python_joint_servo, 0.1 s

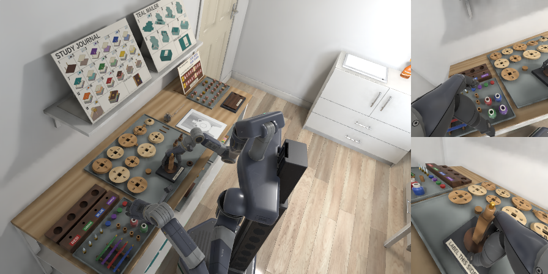R joints 69 27 -73 124 41 -84 27, 416 -124 38, -5 40 -92, 99 14 1, 43, tips 16 7 124, 15 85 125, 6 45 63, -10 43 56, -22 42 51. L joints 84 87 -63 111 101 -75 26, 422 259 208, -6 -34 -94, -98 18 0, 96, tips 15 12 123, 21 -106 124, 4 -106 125, -13 -107 122, -28 -104 102. Torso joints 475. Base. Camera 206 867 1321, 4 -71 -70, -97 -21 15
right.servo_j([1.205, 0.476, -1.282, 2.164, 0.722, -1.469, 0.465])
right.gripper.move(0.043)
right.move_thumb(0.016, 0.007, 0.124)
right.move_index(0.015, 0.085, 0.125)
right.move_middle(0.006, 0.045, 0.063)
right.move_ring(-0.010, 0.043, 0.056)
right.move_little(-0.022, 0.042, 0.051)
left.servo_j([1.457, 1.513, -1.107, 1.942, 1.764, -1.305, 0.449])
left.gripper.move(0.096)
left.move_thumb(0.015, 0.012, 0.123)
left.move_index(0.021, -0.106, 0.124)
left.move_middle(0.004, -0.106, 0.125)
left.move_ring(-0.013, -0.107, 0.122)
left.move_little(-0.028, -0.104, 0.102)
torso.move(0.475)
base.move(0.000, 0.000, 0.000)

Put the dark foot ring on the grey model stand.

right.servo_j([1.213, 0.465, -1.291, 2.165, 0.714, -1.464, 0.456])
right.gripper.move(0.046)
right.move_thumb(0.016, 0.004, 0.124)
right.move_index(0.015, 0.087, 0.125)
right.move_middle(0.006, 0.044, 0.063)
right.move_little(-0.021, 0.041, 0.052)
left.servo_j([1.457, 1.514, -1.106, 1.941, 1.765, -1.305, 0.449])
